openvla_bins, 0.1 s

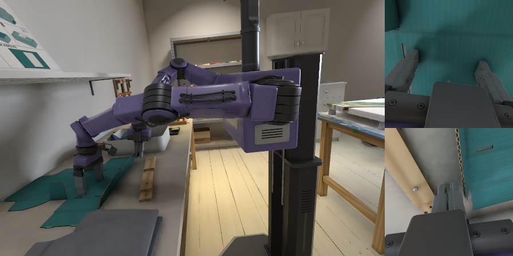R -240 120 891, -7 96 25, -100 -8 0, 6. L -375 205 731, -4 96 27, 15 -26 95, 94. Base. Camera 363, -9 -96 -25

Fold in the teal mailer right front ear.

124 130 129 128 128 129 85 128 128 128 128 128 128 255 128 128 128
